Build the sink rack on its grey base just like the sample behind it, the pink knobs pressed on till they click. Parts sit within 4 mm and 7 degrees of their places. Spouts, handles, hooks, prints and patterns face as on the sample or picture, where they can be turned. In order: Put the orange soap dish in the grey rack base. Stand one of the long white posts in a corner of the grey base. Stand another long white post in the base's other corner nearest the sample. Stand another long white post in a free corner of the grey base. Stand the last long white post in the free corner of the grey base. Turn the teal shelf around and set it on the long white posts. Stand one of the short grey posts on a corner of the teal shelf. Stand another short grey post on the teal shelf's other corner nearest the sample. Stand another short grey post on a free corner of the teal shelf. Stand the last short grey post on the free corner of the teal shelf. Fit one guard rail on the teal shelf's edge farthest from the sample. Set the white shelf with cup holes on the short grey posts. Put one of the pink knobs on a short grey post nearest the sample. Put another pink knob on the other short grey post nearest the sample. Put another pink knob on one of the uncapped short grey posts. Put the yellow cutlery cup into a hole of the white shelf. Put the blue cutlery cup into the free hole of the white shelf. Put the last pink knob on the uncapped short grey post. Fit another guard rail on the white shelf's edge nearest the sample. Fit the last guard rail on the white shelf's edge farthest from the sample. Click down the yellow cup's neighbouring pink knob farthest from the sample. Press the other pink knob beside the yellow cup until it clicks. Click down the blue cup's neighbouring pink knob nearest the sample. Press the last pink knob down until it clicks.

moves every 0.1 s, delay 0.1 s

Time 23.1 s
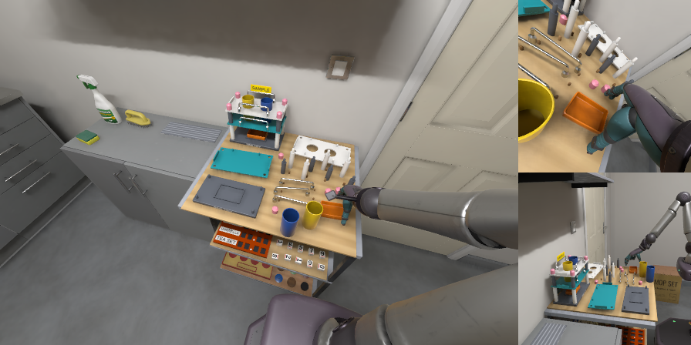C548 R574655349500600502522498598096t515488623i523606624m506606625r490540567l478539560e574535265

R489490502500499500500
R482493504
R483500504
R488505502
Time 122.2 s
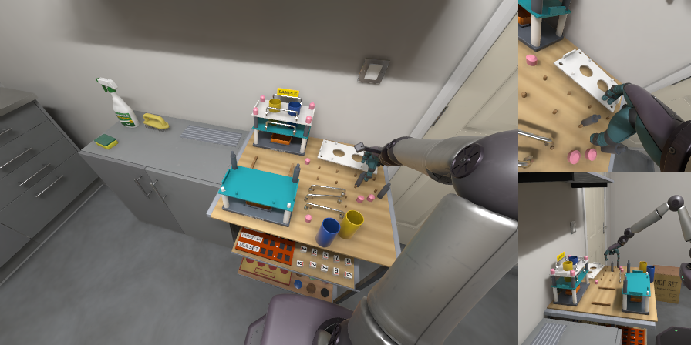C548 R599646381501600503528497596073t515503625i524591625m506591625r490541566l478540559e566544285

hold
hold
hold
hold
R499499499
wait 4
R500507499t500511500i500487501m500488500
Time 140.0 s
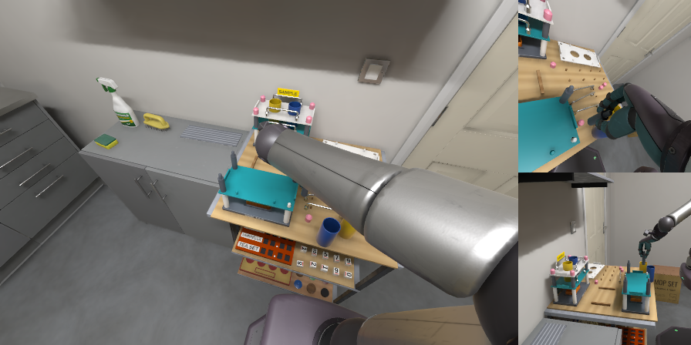C548 R530616341506600503590493543010t516531624i525556625m506557625r490542556l478541551e540533251

R483504494499502501500
R493505497t500516495i497493497m500491495r500501499
R497504499
Rm500490495
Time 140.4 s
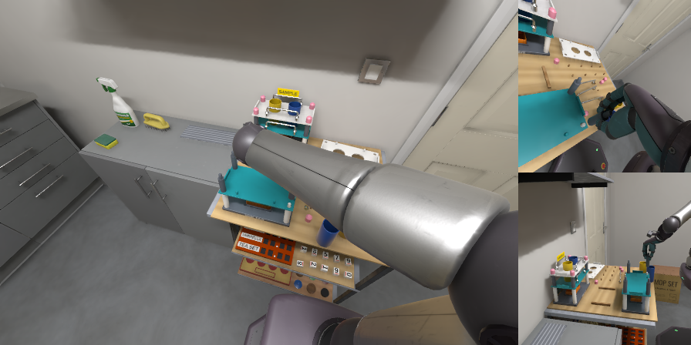C548 R522616338506600502591494540011t515531624i524556625m506557625r490543556l478541551e538533254

Rt501519494i498492497
Rt502522492i498490496m499488494
Rt502523492
Rt502524491i498489496m499487494
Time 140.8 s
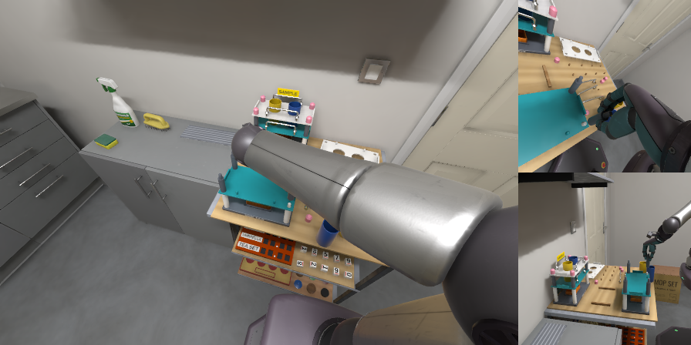C548 R522617338505600502592494540011t515531624i523556625m506558625r490543555l478541551e538533254

Rt502525491
hold
R502500499t502524491i498489495
hold
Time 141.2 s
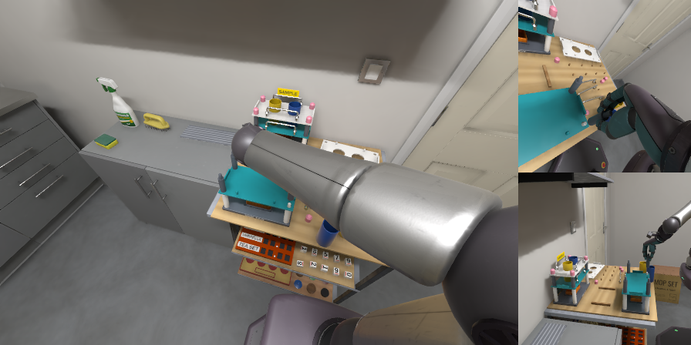C548 R522617338505600502592495540011t515531624i524557625m506558625r490543555l478541551e538533254

Rt502522492i498490496
hold
hold
R502510499501500501500
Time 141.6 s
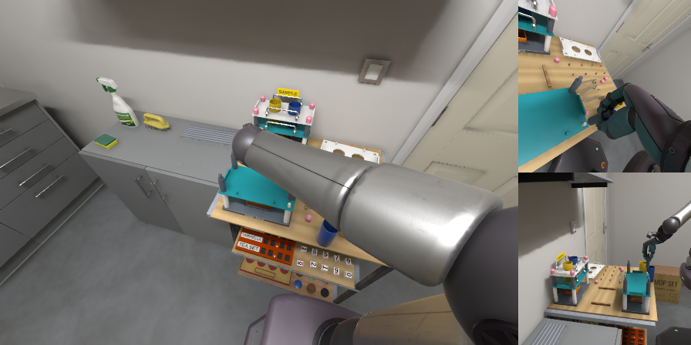C548 R522617338505600502592495540011t515531624i524556625m506558625r490543555l478541551e538533254

R503520498t502521493m499488494
R503523498
R502519499501499500500
R501513499
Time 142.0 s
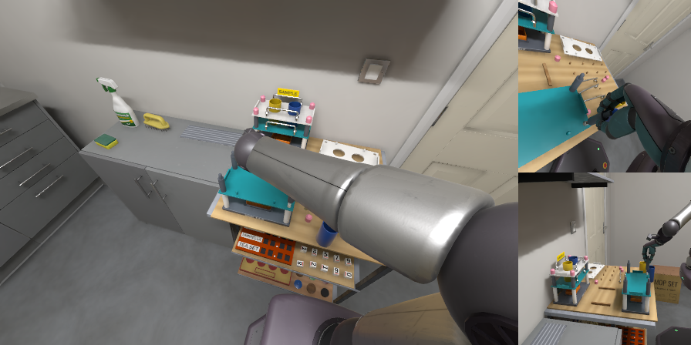C548 R522621338505600502592495540011t515531624i524556625m505558625r490543555l478541551e537533255

R501510499
R501508499
R501507499
R501506499t502522492i497489496m500487494
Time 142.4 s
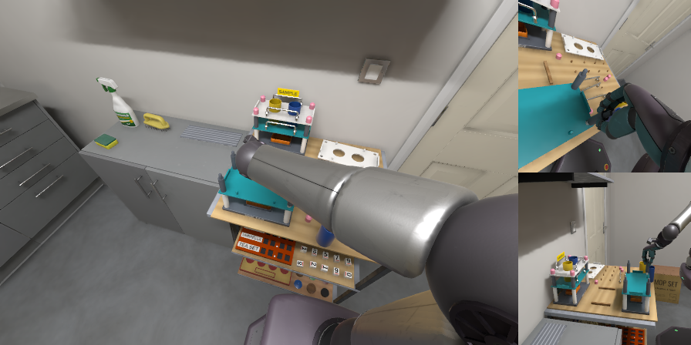C548 R522625338505600503591494541011t515531624i524556625m505558625r490543555l478541551e536533256

Rt502526490i497487495m500485493
Rt503530487i497485494m500483491
Rt503532486i496484493
Ri496485493
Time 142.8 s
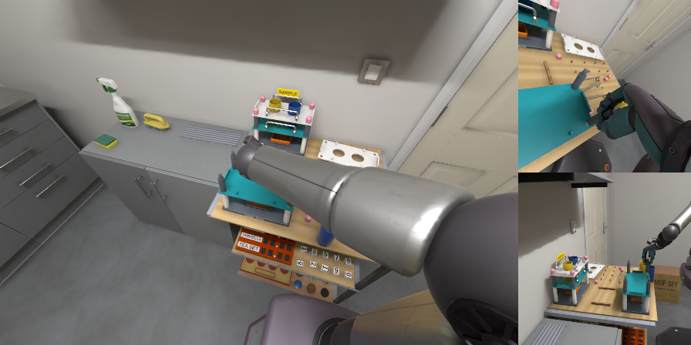C548 R522626338504600503591495541011t515531624i525556625m508558625r490543555l478541551e536533256

Rt504530487i496487494m495485492
Rt505526490i497490496m495486493
R501503499500501500500t506523491i497491496m497487493
R500505499t507522492m499485493
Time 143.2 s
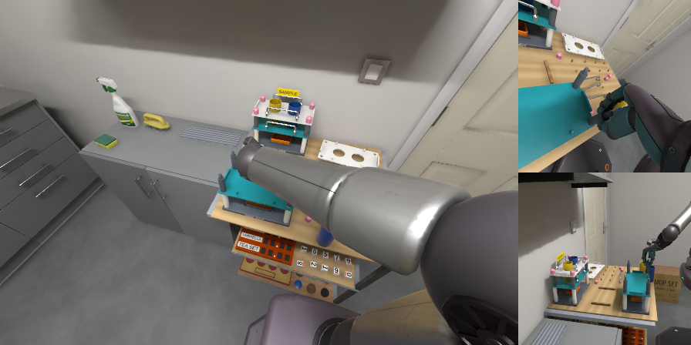C548 R522626338505600503591495541010t512531624i523555625m507559626r490543555l478541551e536533256

R500508499t506523492
R500510499t505527490i498488495m498484492
R500512499t505528489i497487495
R501512499
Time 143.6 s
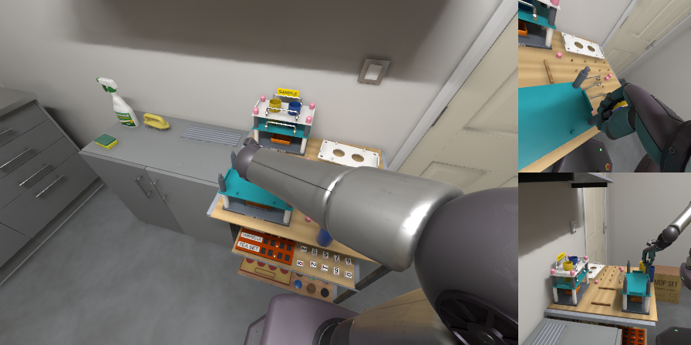C548 R522628338505600503592494540011t515531624i524556625m508558625r490543555l478541551e535533257

Rt505528489
hold
Rt505529488i497487494m498483491
hold
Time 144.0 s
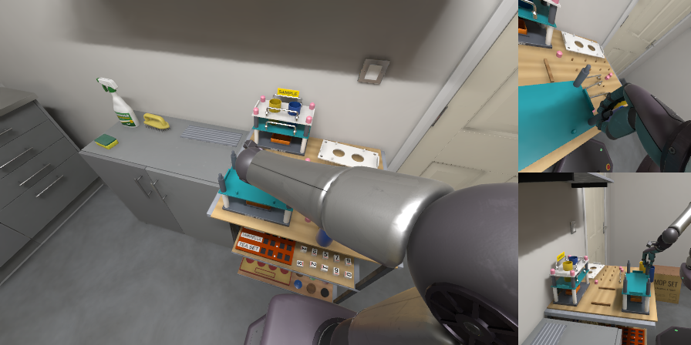C548 R522629338505600504592494540011t515531624i524556625m507558625r490543555l478541551e535534258

hold
R500506499t504531487
Rt503524491i498490496m496486493
R500503499t501508498i499496499m498495498
R500501499t500499500i500501500m501501500
R500500499t500497500i500503500m501503500
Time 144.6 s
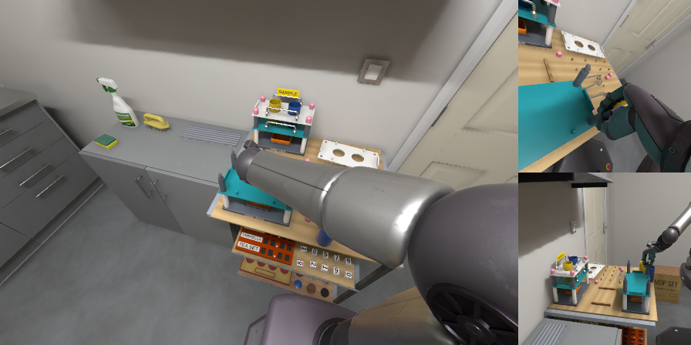C548 R522629338505600503592494540012t515530624i524556625m508558625r490543555l478541551e535534258

R500499499t500495500i500505500m502505500
R500497499t500488500i501515500m501516500r500498504l500500503
R501495499t500491500i500515500m498517500r500499503l500499503
R501489499t500497500i499509500m497508500r500498506l501498506
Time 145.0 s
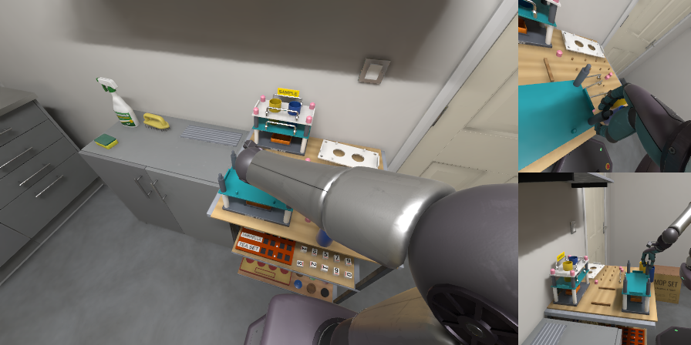C548 R522629338505600503592494540033t515521624i525568625m510570625r490542558l478541553e535533258

R502483499m497500500
R501473500500498500500r500500502l500500503
R502466501500494500500r500500502l500500502
R503467504500488500500r500500502l500500502
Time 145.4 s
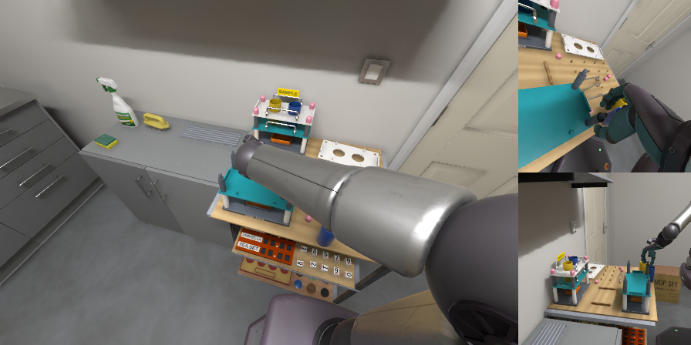C548 R522623338505600503591495541038t515520624i523573625m507573625r490541562l478540557e536533256

R504473508500482500500r500500502
R505482512500478500500r500500502
R506488515500476500500
R506493516500475500500
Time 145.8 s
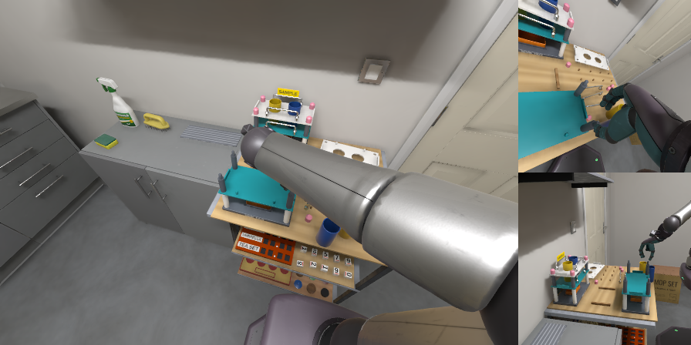C548 R523615341504600504582495557038t515520624i523573625m507573625r490541565l478539559e541532250

R507495517500475500500
R507497517499475500500
R507498518500476500500
R507499518500476500500
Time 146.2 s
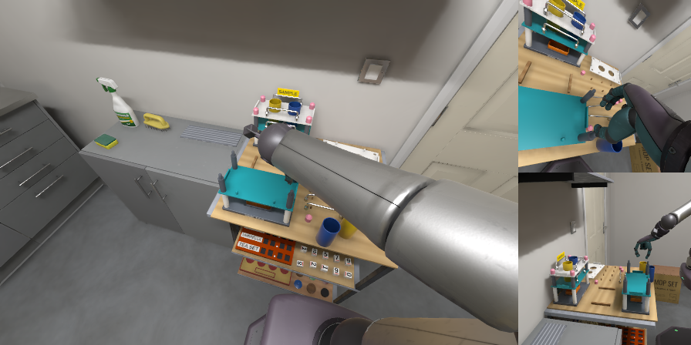C548 R525614347503600503564496577038t515520624i523573625m507573625r490541565l478539559e544532247

R507500518500476501500
R507500517500477501500
R506499517500479500500
R506499516500483500500
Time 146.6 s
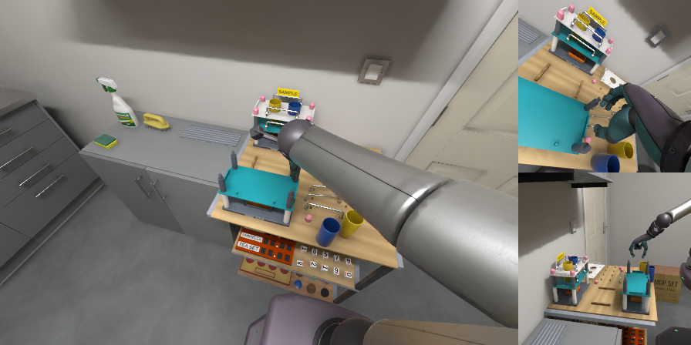C548 R526614352501600503542496591038t515520624i523573625m507573625r490541565l478539559e544532246

R506499514500488500500
R505499510500493500500
hold
hold
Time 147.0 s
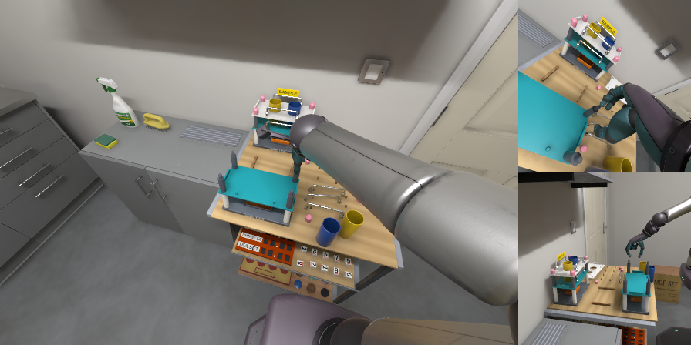C548 R528614357501600503530497595038t515520624i523573625m507573625r490541565l478539559e544532247

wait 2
B500499500
B500490500
B500475500
B500459500
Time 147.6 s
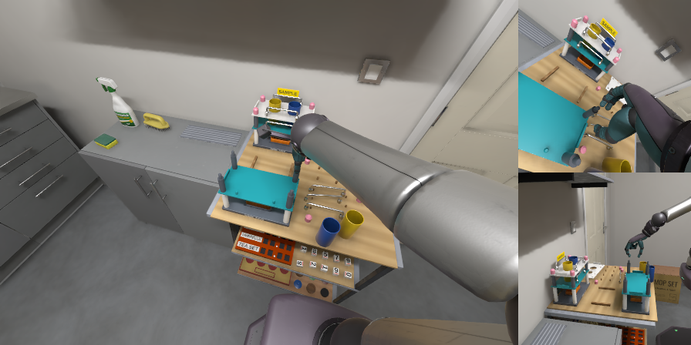C548 R528614357502600503529496596038t515520624i523573625m507573625r490541565l478539559e544532247

B500449500
B500446500
B500451501
B500462501
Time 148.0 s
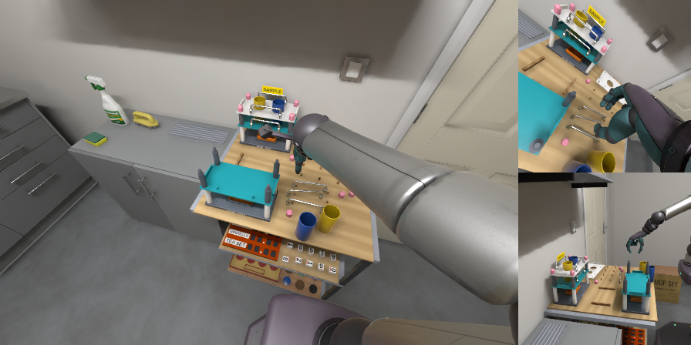C548 R534609359501600503529496596038t515520624i523573625m507573625r490541565l478539559e550528250

B500479500
hold
hold
hold
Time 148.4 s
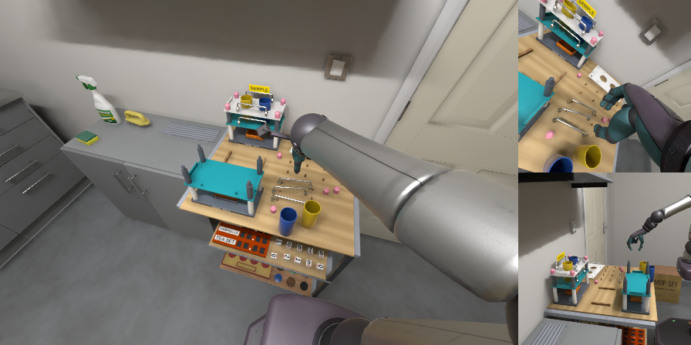C548 R529610357501600503529496596038t515520624i523573625m507573625r490541565l478539559e544529248

hold
hold
hold
hold
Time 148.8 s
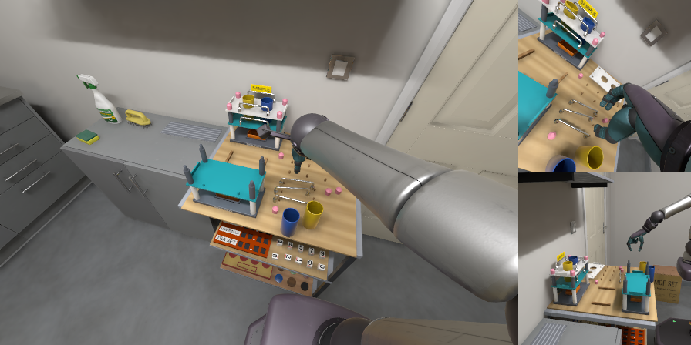C548 R530610359501600503530496595038t515520624i523573625m507573625r490541565l478539559e544528249

hold
R501507499t500504500i500496500m500496500
R501517499
R501535499
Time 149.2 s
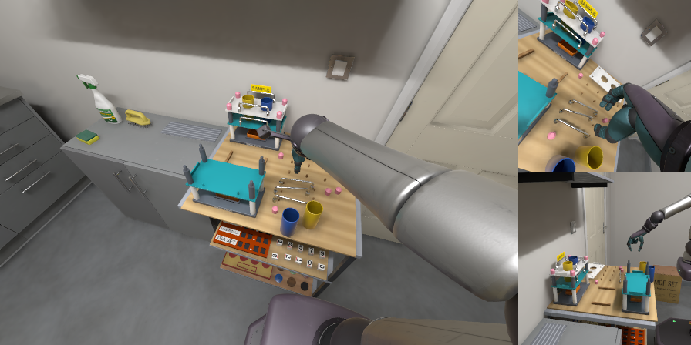C548 R530611359501600503530496595034t515522624i523571625m507571625r490541565l478539559e544528249

R501549499t500508499i500497500m499496499
R501563498t500501500i501500500m500499500
R501570498t500508498i500496499m500495499r500500499l501500499
R501571498t500497501i500501500m500501501r500499501l501500500
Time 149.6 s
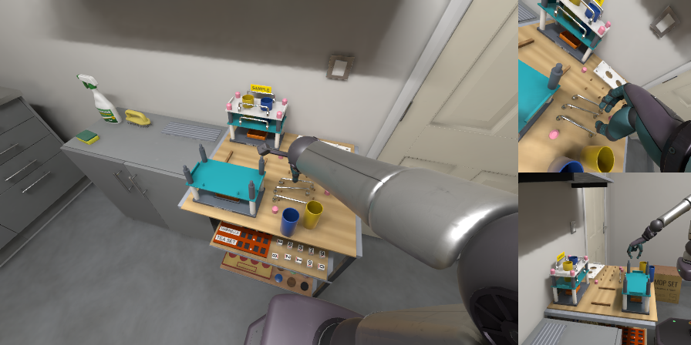C548 R530626359502600503530496595026t515527623i524568625m506568625r490541565l478539559e541529255

R501567498
R501553497i500502501r500500501
R501538497
R501522498
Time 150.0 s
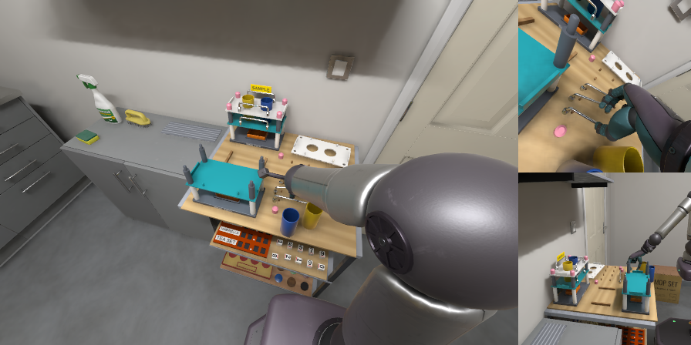C548 R530646359502600503530497595028t515525624i524569625m506568625r490540566l479539559e532531268

R501513498
hold
hold
hold
